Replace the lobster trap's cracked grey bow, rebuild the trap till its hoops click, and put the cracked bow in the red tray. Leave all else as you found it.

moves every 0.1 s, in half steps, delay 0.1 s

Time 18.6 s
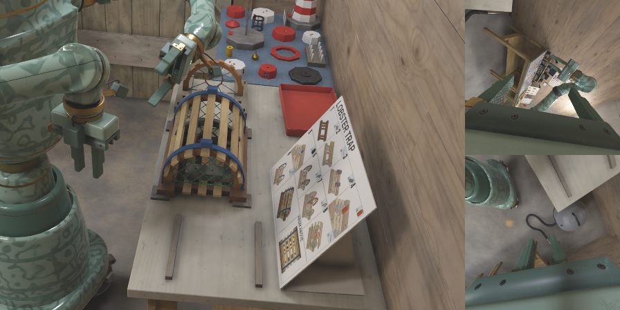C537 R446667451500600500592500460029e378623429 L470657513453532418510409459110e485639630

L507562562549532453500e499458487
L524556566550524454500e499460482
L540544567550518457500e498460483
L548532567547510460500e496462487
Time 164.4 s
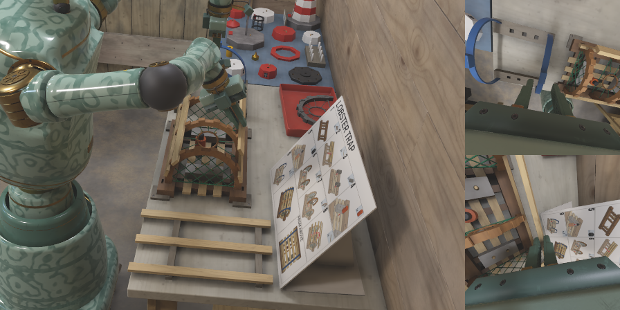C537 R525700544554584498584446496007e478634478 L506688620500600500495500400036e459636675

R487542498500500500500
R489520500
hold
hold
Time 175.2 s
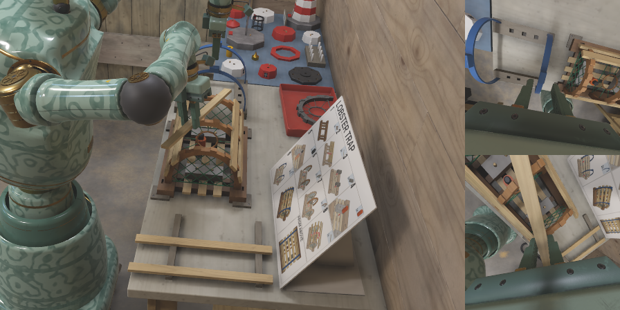C537 R492691530517598492589481458021e472632462 L506688620500600500495500400036e459636675

R495500552500462494500
R495506549500462494500
R496514548499464493500
R498530538500470494500
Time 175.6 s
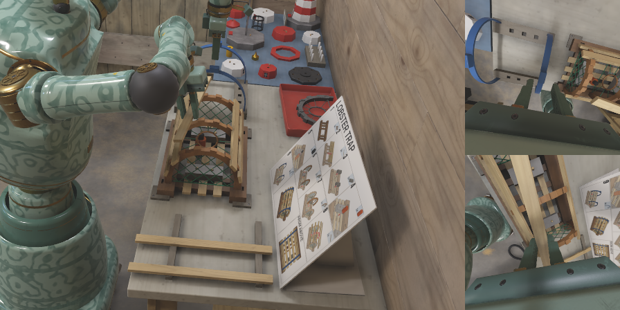C537 R491692541523597496596477484021e475631470 L506688620500600500495500400036e459636675

R500546525500480497500
R501550513501490499500
R500544503
R500526500
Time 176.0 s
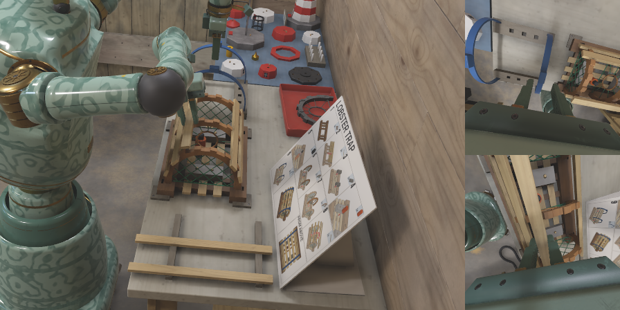C537 R491701546525597499597475496021e478636475 L506688620500600500495500400036e459636675

hold
R499500499
hold
R499500499
R501504499
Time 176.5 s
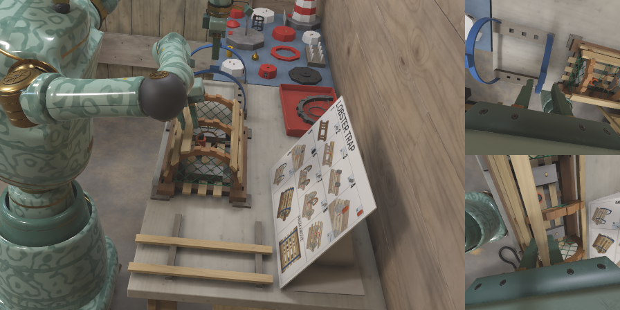C537 R491703546525597500597475496021e478638475 L506688620500600500495500400036e459636675

R503508500499500501500
R503510500
R503508500
R504506499500500497500
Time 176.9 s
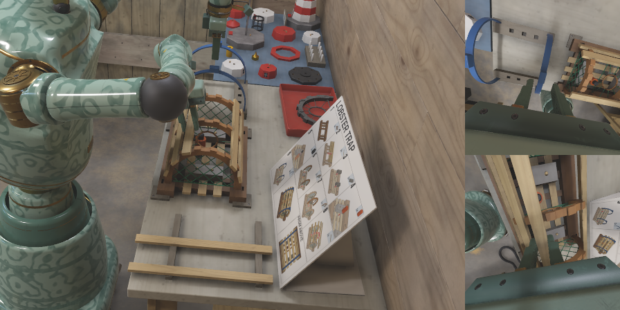C537 R492705546525597499597475496021e479639475 L506688620500600500495500400036e459636675

R506502500500500494500
R506500500499500490500
R504500501499500482500
R503502500499500479500
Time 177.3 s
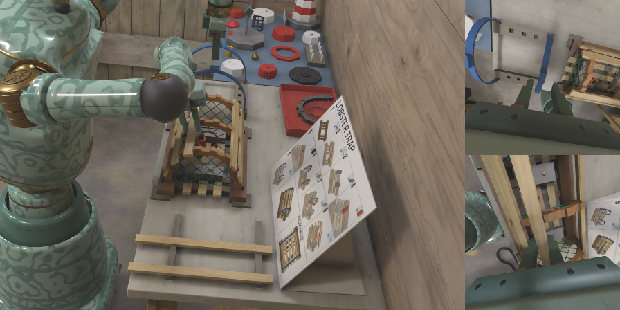C537 R493706546528596499596472496021e479639476 L506688620500600500495500400036e459636675

R500502500500500480500
R499502499500500486500
hold
hold
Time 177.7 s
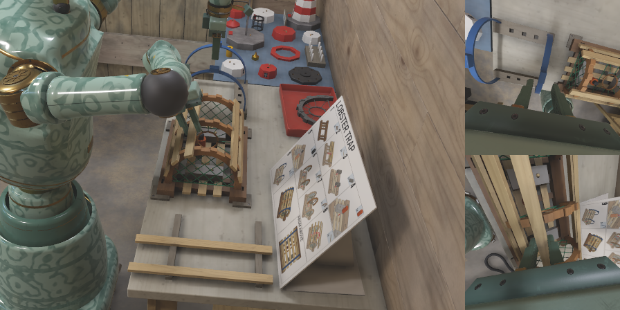C537 R494706546541591498591459496021e479637477 L506688620500600500495500400036e459636675

hold
R499500501500500500510
R499500501500500500508
hold
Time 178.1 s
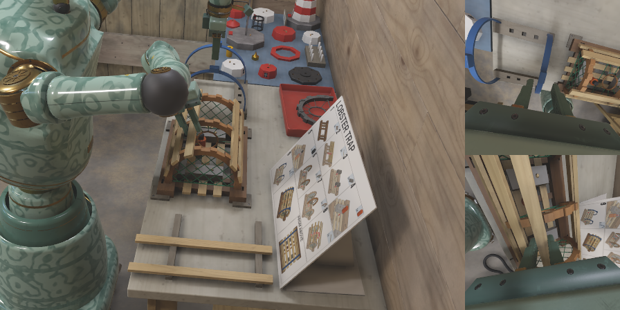C537 R494706546541591498591459496031e479637478 L506688620500600500495500400036e459636675

hold
R496490499
R487472498
R477452497500502500500
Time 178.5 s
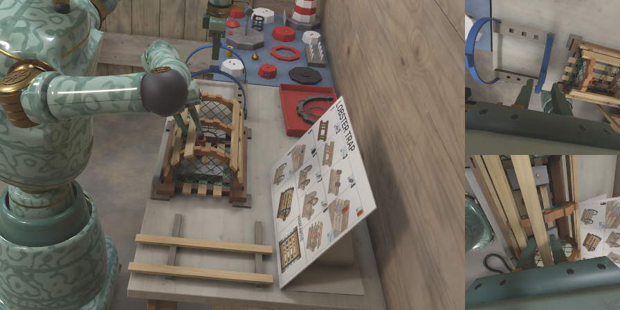C537 R493705546541591498591459496029e479637477 L506688620500600500495500400036e459636675

R469434488500506503500
R472438468499514504500
R487464440501524507500
R500490419501534510500
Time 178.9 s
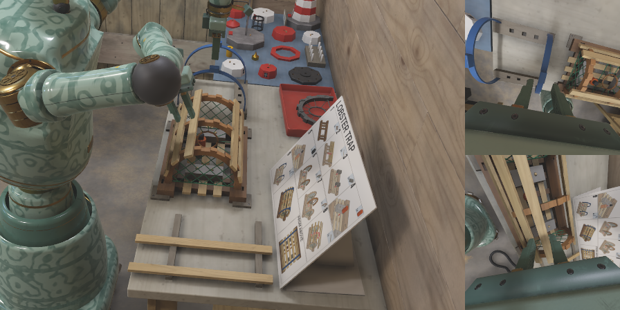C537 R488693541540592495591460490029e475629475 L505688620500600500495500400036e459636675

R505502410501538510500
R503502411501538510500
R502502412503538509500
R505502412503538509500
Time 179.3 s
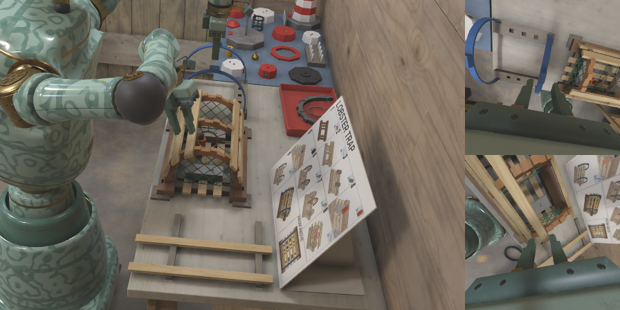C537 R489694523531594488588467465029e469631460 L506688620500600500495500400036e459636675

R505504412503536509500
R503502414504536510507
R503502414505538509500
R504502415504538507500
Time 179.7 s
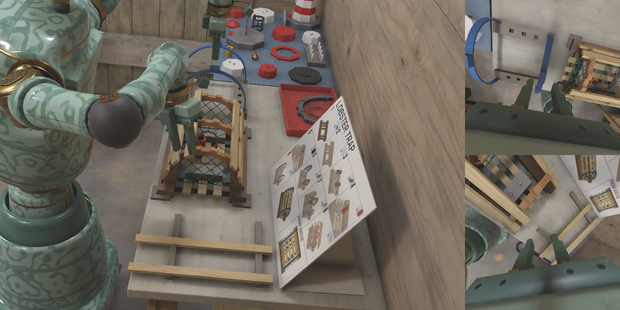C537 R490694505521597485577475442036e460634446 L506688620500600500495500400036e459636675

R503502414504538507500
R504502415506536506500
R504502415507536504500
R504502415507536504500
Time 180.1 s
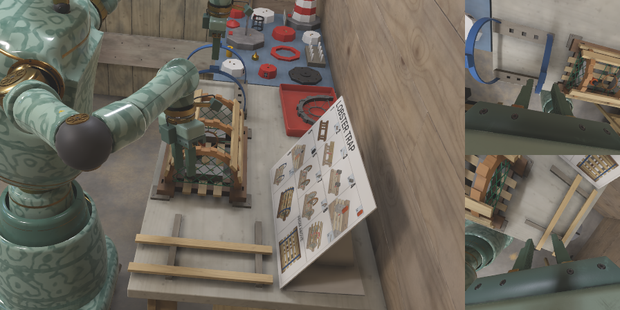C537 R491695487512598485560481422036e449638434 L506688620500600500495500400036e459636675

R504502418507538504500
R504506421507538504500
R504514424507536504500
R503524428507536504500
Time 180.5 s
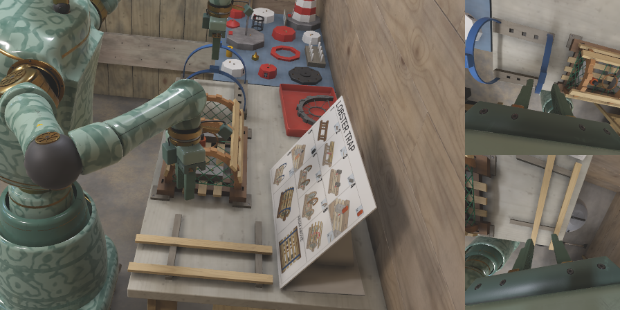C537 R492696470505599489538488408036e438643427 L506688620500600500495500400036e459636675

R501534435508538503500
R501546443510538502500
R500556448508536500500
R501556455506532500500
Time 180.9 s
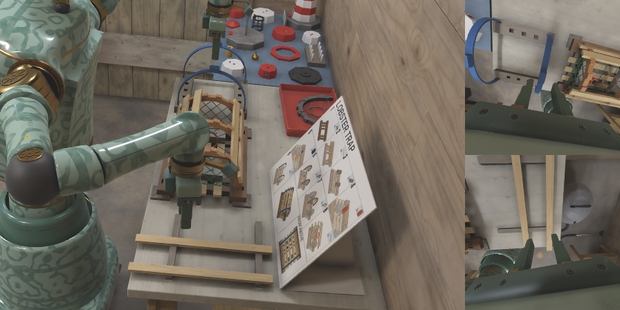C537 R493704457501600496512496401036e431649423 L506688620500600500495500400036e459636675

R501546466506526500500
R499532479504518499500
hold
R499502499
